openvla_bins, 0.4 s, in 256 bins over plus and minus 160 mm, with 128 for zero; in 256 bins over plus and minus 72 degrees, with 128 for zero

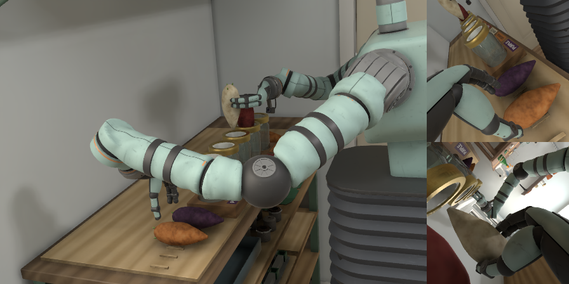R 53 -109 1361, -99 13 -11, 14 28 -95, 45, tips 12 8 105, 18 66 105, 3 66 105. L -101 135 1073, 21 94 26, -35 32 -88, 64, tips 13 -1 105, 18 -78 106, 3 -77 106. Base. Camera 539, -9 -95 -30

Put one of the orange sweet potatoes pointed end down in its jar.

128 128 128 128 128 128 95 128 128 128 128 128 128 128 128 128 128 132 129 128 129 127 203 128 128 128 128 128 128 128 128 128 128 128 128
